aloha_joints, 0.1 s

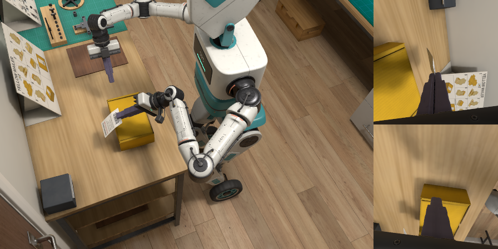R joints 69 42 -52 91 93 -97 -46, 500 -161 141, -2 42 -91, -100 -3 0, 0. L joints 78 40 -82 134 30 -82 -3, 505 64 178, 79 -24 -56, 58 2 81, 0. Torso joints 314. Base. Camera 552 903 1424, -20 -49 -85, -95 30 5
[1.369, 0.700, -1.429, 2.337, 0.522, -1.433, -0.047, 0.00, 1.203, 0.728, -0.905, 1.585, 1.621, -1.686, -0.807, 0.00, 0.314, 0.000, 0.000, 0.000]

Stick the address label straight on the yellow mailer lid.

[1.374, 0.486, -1.445, 2.353, 0.530, -1.642, 0.066, 0.00, 1.212, 0.653, -0.933, 1.578, 1.586, -1.660, -0.751, 0.00, 0.314, 0.000, 0.000, 0.000]
